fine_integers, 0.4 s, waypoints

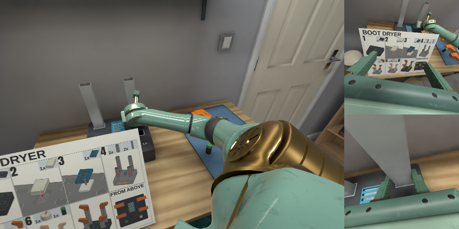R 596 -507 109, 64 -53 -56, -64 -77 0, 43. L 397 38 365, 45 -69 -57, -83 -56 3, 110. Base. Head -58 36. Camera 115 -74 561, 42 -69 -59, -85 -52 0
59595,-50679,10933,23687,-8637,12631,4347,39678,3847,36524,21657,-11257,11088,11000,0,0,0,-10182,6304

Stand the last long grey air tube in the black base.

59678,-50807,10789,23775,-8692,12482,5605,39735,3802,36512,21659,-11260,11087,11000,15,8,3,-10144,6304
